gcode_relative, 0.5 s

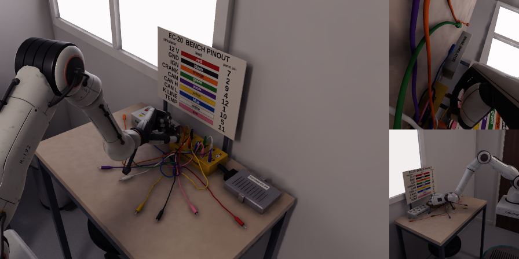R 807 228 73, 84 -47 -27, 48 88 -2, 0, tips 25 54 154, 26 79 156, 9 64 89, -14 61 79, -32 60 72. Base. Camera 66 -432 778, 65 51 -57, 65 -76 6

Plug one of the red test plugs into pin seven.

G91 G1 X0.4 Y0.1 Z0.8
M100 (thumb) 0.2 -2.6 1.6
M100 (index) -0.6 2.5 2.1
